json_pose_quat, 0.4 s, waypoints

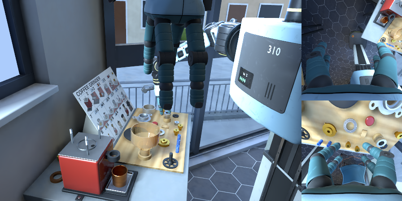R 221 -469 140, -21 4 -98, -14 -99 -1, 50, tips 19 -33 131, 19 33 131, -19 33 131, -19 -33 131. L 382 151 506, 0 0 -100, 0 -100 0, 112, tips 19 66 131, 19 -66 131, -19 -66 131, -19 66 131. Base. Camera 460 435 605, -17 -89 -42, -98 17 3
{"right": {"position": [0.221, -0.469, 0.140], "rotation": [0.011, -0.992, 0.068, 0.108], "gripper": 0.050, "thumb": [0.019, -0.033, 0.131], "index": [0.019, 0.033, 0.131], "middle": [-0.019, 0.033, 0.131], "ring": [-0.019, -0.033, 0.131]}, "left": {"position": [0.382, 0.151, 0.506], "rotation": [0.000, 1.000, 0.001, -0.001], "gripper": 0.112, "thumb": [0.019, 0.066, 0.131], "index": [0.019, -0.066, 0.131], "middle": [-0.019, -0.066, 0.131], "ring": [-0.019, 0.066, 0.131]}, "base": [0.000, 0.000, 0.000]}

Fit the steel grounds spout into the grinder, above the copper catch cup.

{"right": {"position": [0.166, -0.561, 0.104], "rotation": [0.015, -0.984, 0.140, 0.106], "thumb": [0.018, -0.033, 0.131]}, "left": {"position": [0.383, 0.151, 0.506], "rotation": [0.000, 1.000, 0.001, 0.000]}}
